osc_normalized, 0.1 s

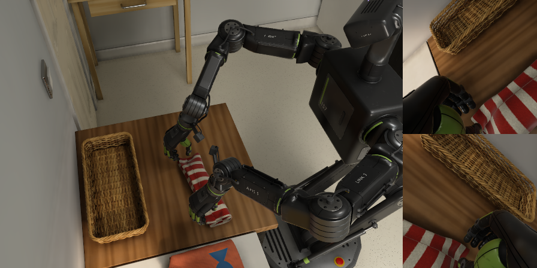R 568 -108 65, -25 0 -97, 97 0 -25, 25, tips 15 27 124, 21 66 125, 4 67 125, -13 67 122, -28 69 109. L 537 126 70, -26 1 -97, -97 0 26, 24, tips 15 -27 124, 21 -66 125, 4 -67 125, -12 -67 122, -27 -69 109. Base. Camera 706 713 1156, -16 -63 -76, -97 24 0

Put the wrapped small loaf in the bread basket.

[-0.030, 0.067, 0.050, 0.019, -0.059, 0.011, 0.50, 0.000, 0.000, 0.000, 0.000, 0.000, 0.000, 0.000, 0.000, 0.000, 0.000, 0.000, 0.000, 0.000, 0.000, 0.000, -0.033, 0.079, 0.057, -0.005, -0.040, 0.000, 0.50, 0.000, 0.000, 0.000, 0.000, 0.000, 0.000, 0.000, 0.000, 0.000, 0.000, 0.000, 0.000, 0.000, 0.000, 0.000, 0.000, 0.000, 0.000]
